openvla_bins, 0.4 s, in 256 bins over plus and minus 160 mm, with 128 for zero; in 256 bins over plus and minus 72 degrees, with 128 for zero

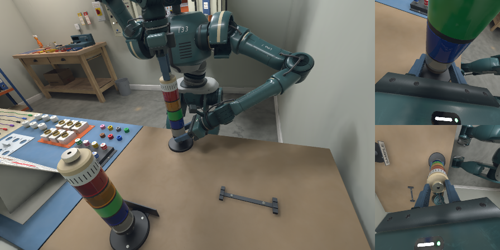R -67 -167 547, 14 78 61, 0 -61 79, 37. L -31 39 704, -77 37 51, 22 -61 77, 55. Base. Camera 500, -13 -79 -60

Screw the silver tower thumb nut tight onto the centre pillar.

128 128 128 115 58 74 86 128 128 128 128 128 128 106 128 128 128
